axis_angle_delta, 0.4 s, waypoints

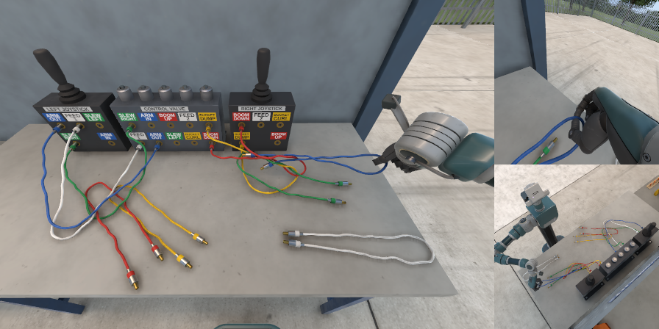R 501 -375 130, 35 14 -93, 35 -94 -2, 0, tips 19 36 106, 19 52 108, 6 45 63, -11 43 56, -22 42 51. Base. Head 0 47. Camera 132 -4 517, 68 0 -73, 0 -100 0

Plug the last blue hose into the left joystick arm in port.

position: -0.3 -2.4 2.2; rotation: 0.42 -0.60 -0.68 1.9; thumb: 0.0 1.4 -0.8; index: 0.2 -1.4 -0.9; middle: 0.0 0.0 0.1; ring: 0.0 0.0 0.0; little: 0.1 0.0 0.1
base: 0.0 0.0 0.0
